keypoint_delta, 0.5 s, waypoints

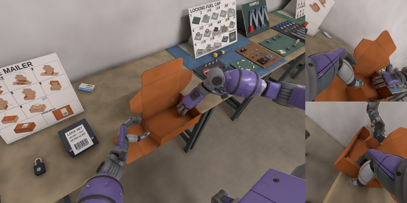R 202 669 502, 0 98 20, -86 10 -50, 39, tips 15 21 124, 21 75 125, 4 74 125, -13 74 122. L -22 597 359, 80 25 55, 55 6 -83, 56, tips 15 -11 124, 21 -82 125, 4 -82 125, -12 -83 122. Base. Camera 1520, 3 77 64, 100 -3 0

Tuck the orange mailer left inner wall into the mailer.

R470505500559486484541509474t500493500i500505500m500506500r500506500 L492538495502499497494507504t500502500i500497500m500497500r500498500 B500500500
